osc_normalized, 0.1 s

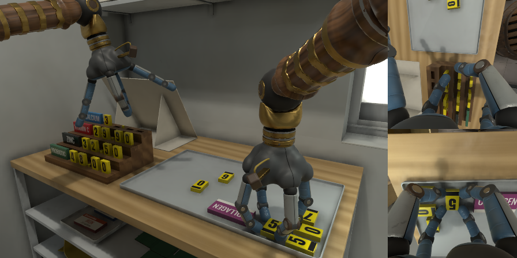R 487 -375 21, 0 0 -100, 88 47 -1, 42, tips 0 -32 178, 31 1 177, 2 30 177, -31 -2 178. L 638 51 211, 11 -27 -96, -86 -50 4, 20, tips 0 19 178, 145 0 158, 0 -20 179, -138 0 164. Base. Camera -33 -386 377, 91 32 -28, 32 -95 -2

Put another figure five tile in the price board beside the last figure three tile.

[0.001, -0.001, 0.010, 0.000, 0.000, 0.000, 0.72, 0.000, 0.000, 0.000, 0.000, 0.000, 0.000, -0.007, 0.001, -0.003, -0.001, 0.007, -0.002, -0.052, -0.070, 0.023, -0.073, 0.125, 0.128, 0.79, 0.000, 0.000, 0.000, 0.000, 0.000, 0.000, 0.000, 0.000, 0.000, 0.001, 0.000, 0.006, 0.000, 0.000, 0.000]
